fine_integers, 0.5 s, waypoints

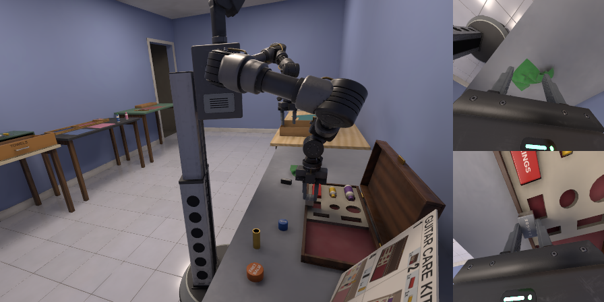R 385 -240 63, 0 -1 -100, 93 -37 0, 29. L 400 281 252, 1 0 -100, 97 26 0, 59. Base. Camera 125 -1067 546, -7 95 -32, 100 5 -6
38497,-23994,6275,25950,17661,-81,2879,40042,28060,25173,19082,24899,39,5948,0,0,0

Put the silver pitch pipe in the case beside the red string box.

41599,-23225,5621,25304,18596,54,93,39988,28007,25204,19082,24900,39,5948,15,-2,-2
